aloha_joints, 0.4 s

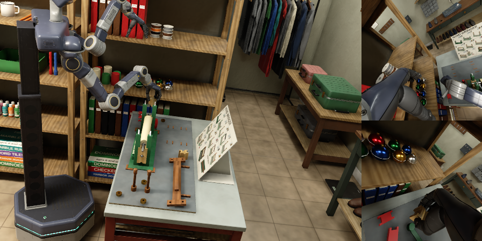R joints 4 43 -40 74 13 -73 24, 606 -24 161, 1 0 -100, 98 22 1, 25, tips 16 26 124, 21 66 125, 4 65 125, -13 63 122, -28 64 110. L joints -59 98 34 80 -74 -111 -14, 483 18 556, 0 0 -100, -100 0 0, 96, tips 15 12 123, 21 -106 124, 4 -106 125, -13 -107 122, -28 -104 102. Torso joints 667. Base. Camera -157 -1958 1114, 41 79 -46, 91 -39 14
[-1.037, 1.715, 0.591, 1.389, -1.291, -1.942, -0.246, 1.00, 0.015, 0.012, 0.123, 0.021, -0.106, 0.124, 0.004, -0.106, 0.125, -0.013, -0.107, 0.122, -0.028, -0.104, 0.102, 0.073, 0.757, -0.697, 1.297, 0.224, -1.281, 0.411, 0.26, 0.016, 0.026, 0.124, 0.021, 0.066, 0.125, 0.004, 0.065, 0.125, -0.013, 0.063, 0.122, -0.028, 0.064, 0.110, 0.667, 0.000, 0.000, 0.000]

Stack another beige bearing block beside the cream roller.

[-1.037, 1.715, 0.592, 1.389, -1.291, -1.941, -0.246, 1.00, 0.015, 0.012, 0.123, 0.021, -0.106, 0.124, 0.004, -0.106, 0.125, -0.013, -0.107, 0.122, -0.028, -0.104, 0.102, 0.369, 0.762, -0.638, 1.523, 0.669, -1.485, -0.235, 0.11, 0.016, 0.043, 0.119, 0.021, 0.057, 0.122, 0.005, 0.062, 0.123, -0.012, 0.060, 0.120, -0.028, 0.064, 0.110, 0.667, 0.000, 0.000, 0.000]
